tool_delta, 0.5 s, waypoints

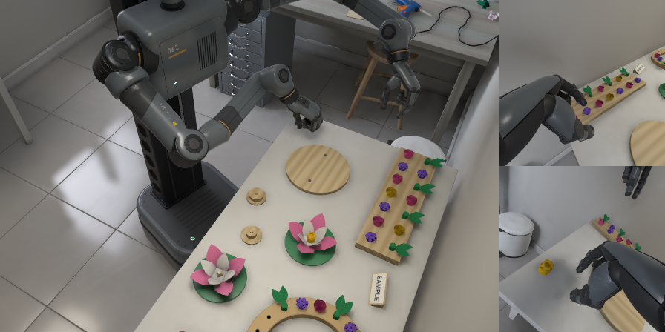R 191 1027 1064, 4 100 3, 94 -2 -33, 20, tips 17 22 124, 26 71 125, 6 44 75, -13 40 67. L 421 883 987, -32 88 -34, -74 -1 68, 23, tips 17 -19 124, 26 -74 125, 6 -44 75, -13 -40 67. Base. Camera 1069, 0 75 66, 100 0 0

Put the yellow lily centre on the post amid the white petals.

R565505494502501489507t500495500i500505500m500500500r500500500 L501500500500500500501t500500500i500500500m500500500r500500500 B500500500
